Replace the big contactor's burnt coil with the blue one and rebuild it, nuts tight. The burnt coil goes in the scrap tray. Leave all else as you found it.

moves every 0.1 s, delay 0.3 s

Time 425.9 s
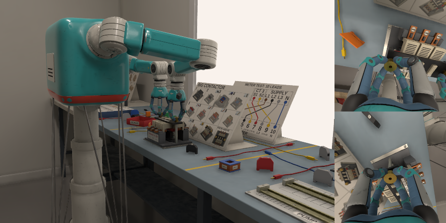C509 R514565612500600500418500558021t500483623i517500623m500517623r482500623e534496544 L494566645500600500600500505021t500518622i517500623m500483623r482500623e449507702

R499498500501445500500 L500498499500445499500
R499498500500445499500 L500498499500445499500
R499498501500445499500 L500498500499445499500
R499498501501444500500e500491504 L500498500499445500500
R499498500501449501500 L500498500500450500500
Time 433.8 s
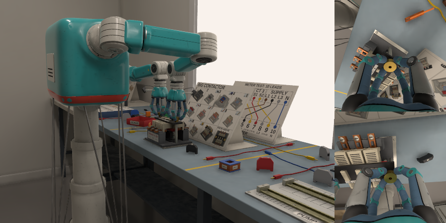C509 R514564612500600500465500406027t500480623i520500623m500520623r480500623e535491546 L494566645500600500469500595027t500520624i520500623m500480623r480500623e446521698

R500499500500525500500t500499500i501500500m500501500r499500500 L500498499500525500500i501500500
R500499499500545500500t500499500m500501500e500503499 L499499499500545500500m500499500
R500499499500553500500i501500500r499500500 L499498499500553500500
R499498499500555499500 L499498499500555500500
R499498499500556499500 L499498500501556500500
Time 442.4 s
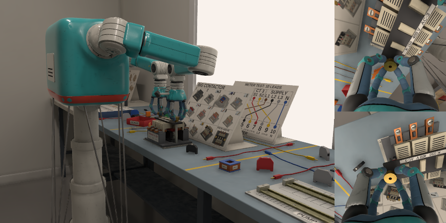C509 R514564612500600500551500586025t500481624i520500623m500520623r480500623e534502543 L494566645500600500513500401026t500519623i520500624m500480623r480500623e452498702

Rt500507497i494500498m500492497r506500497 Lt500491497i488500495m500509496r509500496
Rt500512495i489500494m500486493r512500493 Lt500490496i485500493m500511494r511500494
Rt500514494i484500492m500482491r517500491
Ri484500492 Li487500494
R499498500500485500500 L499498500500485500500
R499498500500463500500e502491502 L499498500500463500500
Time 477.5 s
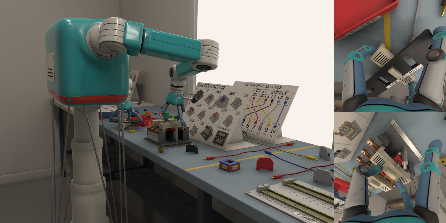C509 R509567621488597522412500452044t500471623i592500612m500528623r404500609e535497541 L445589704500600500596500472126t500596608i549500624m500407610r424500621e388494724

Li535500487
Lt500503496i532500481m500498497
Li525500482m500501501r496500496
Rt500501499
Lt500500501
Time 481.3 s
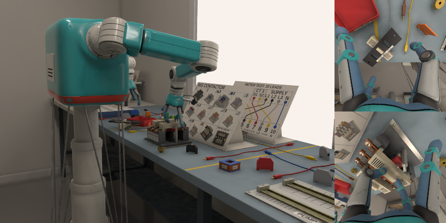C509 R509568620488597522412500452026t500481624i593500611m500520624r404500609e535499541 L451561693500600500596500472102t500558623i595500610m500442623r406500611e389483724

Rt500508496i495500504m500488494r505500504 Lt500493500m500512500
Ri494500504r506500504 Lt500492500m500512500
Ri494500504 Lt500492500m500512500
Ri495500503m500487494r503500502 Lt500492500m500510500
Ri495500503r504500503 Lt500490500m500505500
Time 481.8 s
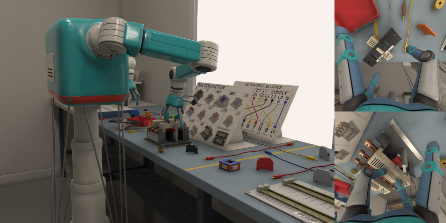C509 R509569620488597522412500452025t500481622i588500615m500519622r411500615e535499541 L451561693500600500596500472076t500549623i595500610m500459623r406500611e389483724

Rr505500503 Lt500488500m500504500
Ri497500502r503500501 Lt500493500m500502500
Rr499500499 Lt500494498i500500499m500512497r499500499
Rr500500499 Lt500496500i501500499m500501500r498500498
Rr503500501 Lt500491498i501500499m500510497r499500499
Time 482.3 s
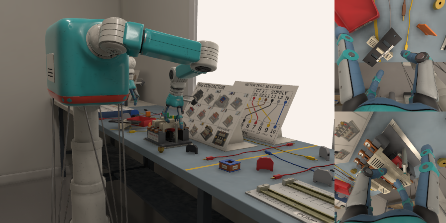C509 R509569620488597522412500452025t500481622i581500620m500520622r419500620e535499541 L451561693500600500596500472051t500534624i595500610m500470623r406500611e389483724

Ri501500499r504500502 L505498493499498499500t500484495i499500501m500517492r501500501
Rr505500502 L513499484498494499500t500500501i503500497m500496501r497500497
L523499473497489498500t500505502
Ri499500501 L531499464496485498500i503500497r497500497e537521501
R500493500 L536500458494483498500i502500498r498500498e547524496
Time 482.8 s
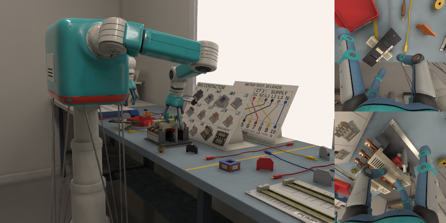C509 R509569620488597522412500452025t500481622i580500620m500520622r422500620e535499541 L452560691501600499597499474023t500521620i593500612m500484619r407500612e392485725

R500484500 L537500456494483498500
R500470499i501500499 L536499456494483498500i502500498r498500498
R500457498500501500500i503500498 L536499456494482499500r498500498
R509459490499510500500t500511495m500484492 L537499456493482499500i502500498
R523474476498524500500t500513493i500500499m500481490 L537499457493483499500i502500498r496500496
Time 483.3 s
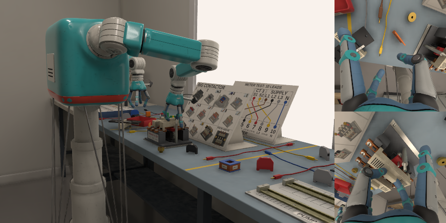C509 R509564621488597522412500452025t500481623i580500621m500520622r425500622e536495540 L470561670505599491600495503044t500529623i593500612m500472623r407500612e416499722

R534491465498534500500t500515492i499500501m500478488 L536499457493483500500i502500498
R539503461498539500500t500517491i498500501m500475486e505494458 L536499456493483500500i502500498
R539510459499541499500t500519489i497500501m500473483e502498460 L530499463494486500500e531511476
R538512460501540499500t500520488i500500499m500472482e499502460 L521499475496490500500
R533521466502535499500i499500500 L512499485498494499500i504500497
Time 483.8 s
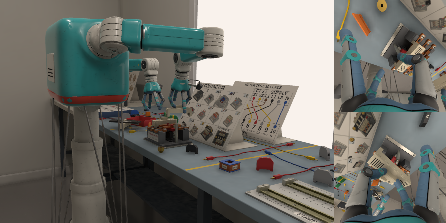C509 R521551609497597523401500489024t500482622i582500619m500519622r425500622e539487525 L491561646510598481593498536044t500529623i591500613m500472623r408500612e439510709

R524536474502526500500i497500501
R514544485501516500500
R506548493 Li503500497
R500541499 Li503500497
R498529500 Li503500497
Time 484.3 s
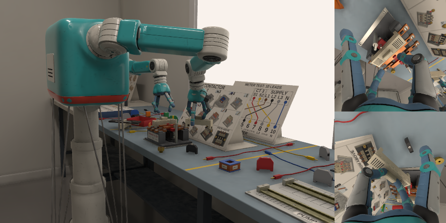C509 R539565591512597522413499549024t500482622i578500621m500519622r425500622e537494510 L499561636513597478588500548044t500529623i593500612m500472623r408500612e445512703

R498516500 Li502500498
hold
R499499500
Li502500498
Li504500496
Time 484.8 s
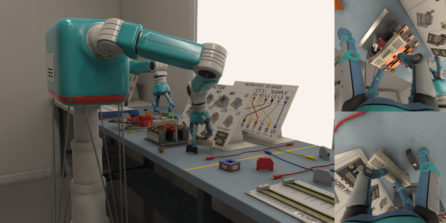C509 R539582591513597522414500551024t500482622i576500621m500519622r425500622e536503512 L499561636513597478588500548044t500529623i593500612m500472623r408500612e445512703

hold
R499499500
R499501500
R499503499
R500503499
R500503500
R499504500
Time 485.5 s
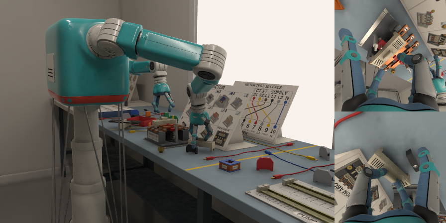C509 R539583591513597522414500551024t500482622i576500621m500519622r425500622e536504512 L499561636513597478588500548044t500529623i592500612m500472623r408500612e445512703

R499498500
R499498498
hold
hold
hold
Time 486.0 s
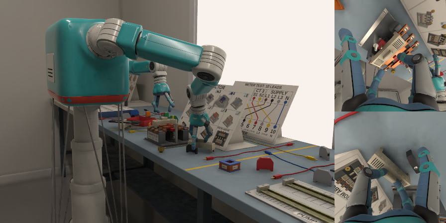C509 R540584591513597522414500551024t500482622i576500621m500519622r425500622e536504512 L499561636513597478588500548044t500529623i592500612m500472623r408500612e445512703

hold
L499500500
L499508499
L499516499
L499518499
L500516499
L499509499
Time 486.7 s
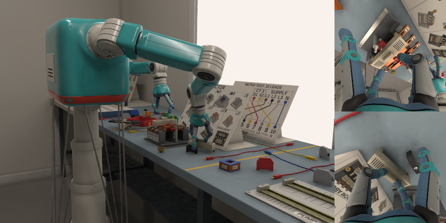C509 R540584591513597522414500551024t500482622i576500621m500519622r425500622e536504512 L499565636513597478588500548044t500529623i592500612m500472623r408500612e445514703

L499502500500499500500
hold
hold
R499499500t500510495m500484492 Lt500491500m500508500
Rt500501500m500499500 Lt500487500m500511500
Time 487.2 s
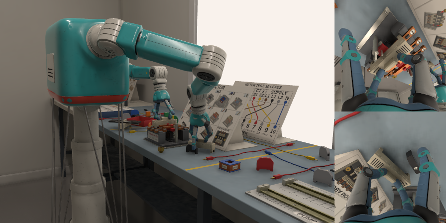C509 R540584591513597522414500551024t500482622i576500621m500519622r425500622e536504512 L499570636513597478587500549044t500529623i592500612m500472623r408500612e444516702

Rt500499500m500501500 Lt500487500m500512500
Rt500498500m500503500 Lt500498499m500503499
Rt500497500m500503500 Lt500492494i503500498m500512493r498500498
Rt500493500i506500497m500506500r494500497 Lt500484489i499500500m500523485r501500500
Rt500491500i513500493m500508500r487500493 Lt500480487i497500502m500527482r503500502
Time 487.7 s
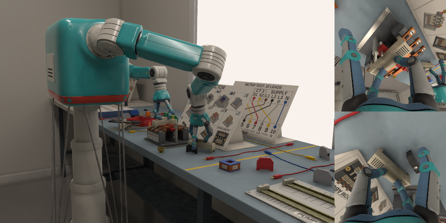C509 R540584591513597522414500551028t500480622i576500621m500521622r425500622e536504512 L499570636513597478587500549027t500520624i592500612m500479624r408500612e444516702

Rt500491501i514500492m500508501r487500493 Lt500486493i495500504m500518490r504500503
Rt500493501i513500491m500507501r486500491 Lt500493497i495500504m500509496r503500502
Rt500495501i509500493m500505501r490500493 Li494500504
R499493499t500502499m500496499r493500494 L499493499i495500504m500510496
R499481499t500511497i501500500m500484495r499500500 L499485499i495500503r499500499
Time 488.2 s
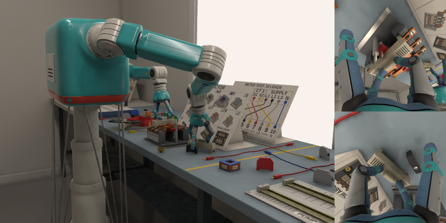C509 R540584591513597522414500551044t500471623i589500614m500529622r412500615e536504512 L499570636513597478587500549025t500519622i589500615m500481621r415500617e444516702

R500465500t500520492i496500503m500473488r505500504 L499473500t500492497i495500503m500512495
R500452501t500520491i495500504m500472486r505500504 L498460500500501500500i497500502
R493450508499498500500t500492503i503500497m500512504r497500497 L490458506500505500500i497500501
R481457520496494500500m500521509 L475468517501512500500t500489495m500515493
R469472533493490501500m500523510 L463484528501518501500t500487493i499500500m500518491
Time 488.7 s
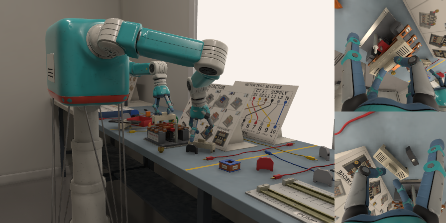C509 R540574591513597522414500551016t500483618i592500612m500512616r408500612e536500511 L499562636513597478587500548025t500519622i582500619m500480622r419500620e445513703

R463489541492487502500 L457498533501522501500t500485492i497500501m500521489
R460499543492485502500t500499500 L456508533500523500500t500483491i496500502m500524487
R459502544492484502500 L457513531500522500500t500482490m500526484
R459502544492485503500t500499500e484502562 L465524525500518500500t500481489m500527483
R459503544492485503500t500499500 L478540515499511501500t500480488m500527483
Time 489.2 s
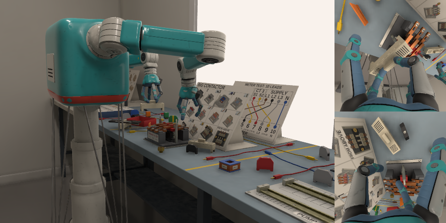C509 R526559606508599513407502536043t500472623i596500608m500528623r404500609e538491526 L483552649506597476598499521024t500518622i579500620m500481622r419500620e434504714

R467509535494488503500 L491549507500505501500
R479518522497492502500 L497550502500502500500
R490518509499496501500 L500541499
R496509502 L500529499
R499501500 L500516500
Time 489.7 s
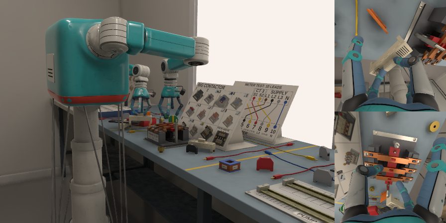C509 R505565628500600500400500510044t500471623i596500608m500528623r404500608e528496560 L470575658499597474600500498024t500518622i576500622m500481621r419500620e415512718

L499506500
hold
hold
hold
hold
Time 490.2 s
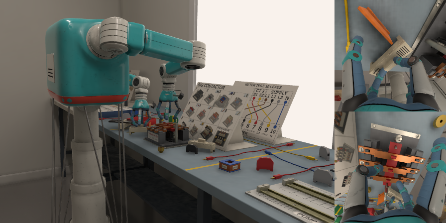C509 R505567629500600500400500509044t500471623i596500608m500528623r404500608e527497562 L470584658500597474600500498024t500518622i576500622m500481621r419500620e414516716

hold
hold
L500498499
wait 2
L499498500
L499499500
L499501500
L499504500
L500504500
L500504499
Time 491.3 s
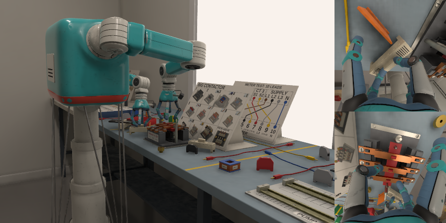C509 R505567629500600500400500509044t500471623i596500608m500528623r404500608e527497561 L470583658500597474600500498024t500518622i576500622m500481621r419500620e415516716

L499503499
L499498500t500481490m500528483
hold
hold
hold
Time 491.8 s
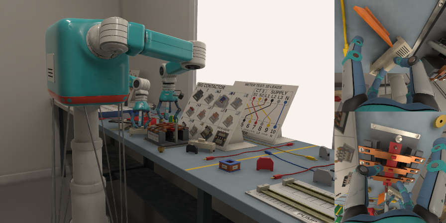C509 R505567629500600500400500509044t500471623i596500608m500528623r404500608e527497561 L470586658500597474600500498024t500518622i576500622m500481621r419500620e415518716

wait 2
R499500500t500499500m500501500
R499506499m500502500
R499513499
R499516500
R499517500500499500500
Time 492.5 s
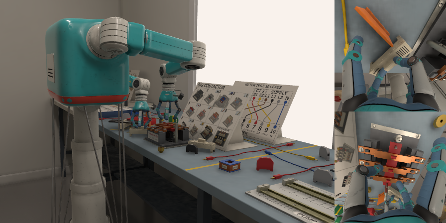C509 R505568629500600500400500509045t500471623i596500608m500529623r404500608e527497562 L470586658500597474600500498024t500518622i576500622m500481622r419500620e415518716

R499516499500493500500
R500513499500488500500
R500507500500491500500
R499501500
hold
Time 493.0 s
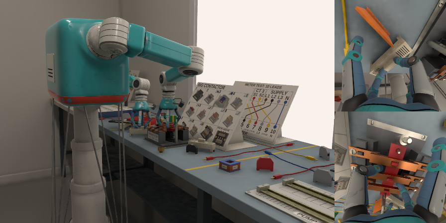C509 R505577629500600500400500499047t500470623i596500608m500530623r404500608e525503562 L470586658500597474600500498024t500518622i576500622m500481622r419500620e415518716

L499499499
Rt500504500m500496500
Rt500511500m500488500
Rt500511500
Rt500504500m500496500
Rt500508497i499500502m500488495r501500501
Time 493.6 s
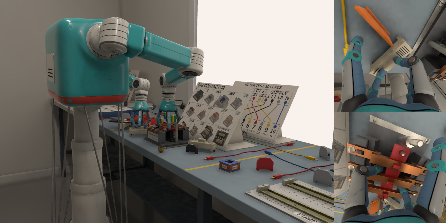C509 R505578629500600500400500496043t500472623i596500608m500529623r404500608e525503562 L470586658500597474600500498024t500518622i576500622m500481622r419500620e415518716

Rt500515492i497500503m500478488r503500503
Rt500520489i495500504m500472483r505500504
Ri495500504r505500504
Ri495500504m500473484r505500504
Ri495500504m500473485r505500504
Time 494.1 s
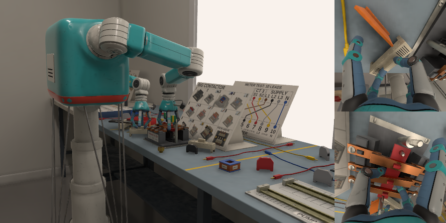C509 R505578629500600500400500496027t500480622i594500610m500521622r406500610e525504562 L470586658500597474600500498024t500518622i576500622m500481622r419500620e414518716

Ri495500504r506500504
Ri494500504r506500504
Ri494500504r506500504
Ri494500504r506500503
Ri494500503r506500503
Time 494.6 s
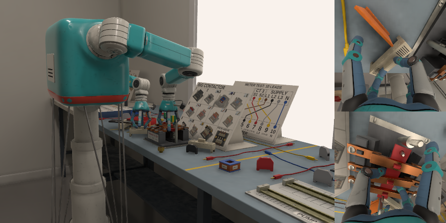C509 R505578629500600500400500496026t500481622i587500616m500520622r414500616e525504562 L470586658500597474600500498024t500518622i576500622m500481622r419500620e414518716

Ri496500502r506500503
hold
Ri497500501r504500502
Ri494500503r505500503
Ri495500502r506500502
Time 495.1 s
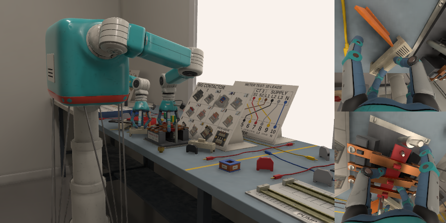C509 R505578629500600500400500496026t500481622i579500620m500520622r422500620e525504562 L470586658500597474600500498024t500518622i576500622m500481622r419500620e414518716

Ri488500505r512500504
Ri488500504r512500504
Ri488500504r512500504
Ri488500503r512500503
Ri487500503r513500502
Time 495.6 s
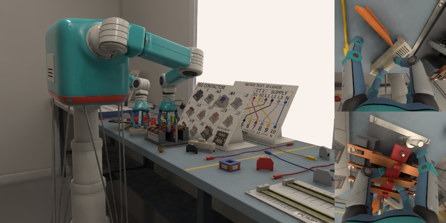C509 R505578629500600500400500496026t500481622i569500625m500520622r433500625e525504562 L470586658500597474600500498024t500518622i576500622m500481622r419500620e414518716

Ri487500502r513500502
Ri487500502r513500501
Ri487500501r513500501
Ri487500500m500483492r513500500
hold
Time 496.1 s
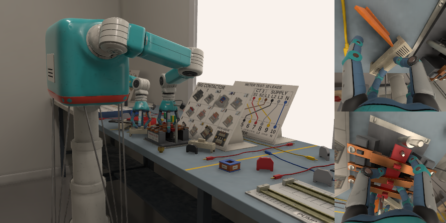C509 R505578629500600500400500496026t500481622i551500628m500520622r449500628e525504562 L470586658500597474600500498024t500518622i576500622m500481622r419500620e414518716

Ri487500500r512500500
hold
hold
Rm500488495
R498497500
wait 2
R499497499500497500500 L499499500t500490496m500515493r498500499
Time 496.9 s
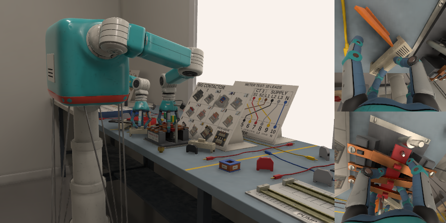C509 R505578629500600500400500496027t500481622i547500629m500521623r451500628e525504562 L470586658500597474600500498024t500518622i576500622m500481622r419500620e414518716

R499496499500495500500 Lt500499500m500501500r499500500
R499492499500497499500 Lt500502500m500499500
R499488499 Lt500503500m500498500
R499485500500499500500 Lt500504500m500497500
R498483500 Lt500507500i506500497m500494500r496500498
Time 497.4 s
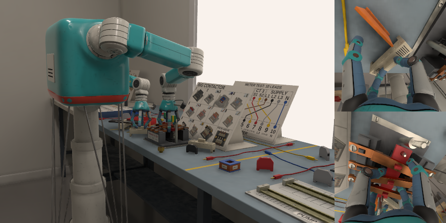C509 R505577629500600500400500492027t500481622i546500629m500522623r451500628e525503562 L470585658500597474600500498027t500519623i576500622m500479622r418500620e414517716

R499481499 Lt500508501i512500493m500491501r491500494
R499479499 L499497499t500509500i513500492m500490501r490500492
R499470498 L499488499t500507501i513500492m500491502r493500495
R501461493 L499475499t500503500i511500492m500497501
R504472473500497500500e516482476 L500460499t500499500m500501500
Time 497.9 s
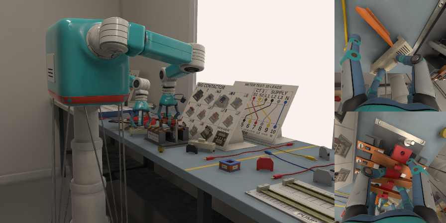C509 R504569629500600500400500491027t500482622i547500629m500522623r451500628e526498562 L470585658500597474600500498042t500528623i584500617m500472622r412500615e415517716

R507491453500494500500e521491459 L503452496501497501500m500503500r497500497
R509505442500493500500e521498449 L517458484504486503500t500498500i502500498r496500497
R510510441500493500500e517500447 L531470473507475505500
R510513442500494500500e512501448 L540483467508468506500i501500499r494500495
R509513442500494500500e508501447 L545492464509465506500r497500497
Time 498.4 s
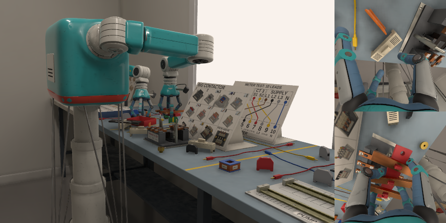C509 R507561611500600500401501484027t500482622i547500629m500522623r451500628e535492546 L473566655500597477600502507046t500530623i595500609m500471623r409500613e420510718

R508512441500493500500e504500445 L545496462509463505500r497500497
R508512441500493500500e500497445 L543498464509464503500
R508515443499493500500 L537512469508469501500
R508519448499494501500 L529526476506476500500
R505531465499496501500 L516529487504486500500
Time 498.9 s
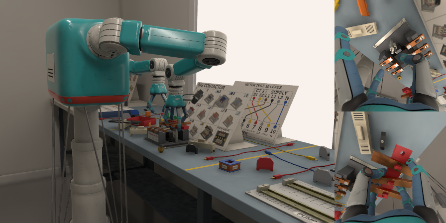C509 R513569579501600501404501472027t500482622i547500629m500522623r451500628e538492515 L497562637500600494575504566044t500529623i596500609m500471623r404500609e452512697

R501542483 L505525496
R499537496 L499515500500499499500
R499525500500500499500
R500510500 L499498500
R499501499
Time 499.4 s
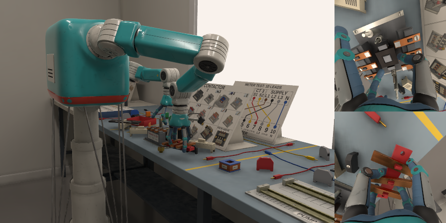C509 R515587563499600499406499466027t500482622i547500629m500522623r451500628e535500502 L505575630500600501557500582044t500529623i596500609m500471623r404500608e458518685

R499497500
hold
hold
hold
R499498500
R499501500
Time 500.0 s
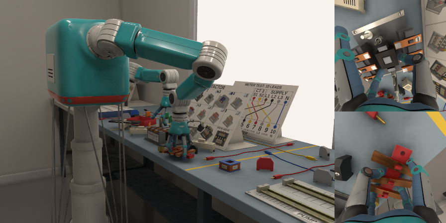C509 R515591563500600500406500466027t500482622i547500629m500522623r451500628e535502503 L505575630500600501557500582044t500529623i596500609m500471623r404500608e458518685

R499503500
R499502500
R500502500
R500502500
R499497500i493500500
Rm500489496r507500500
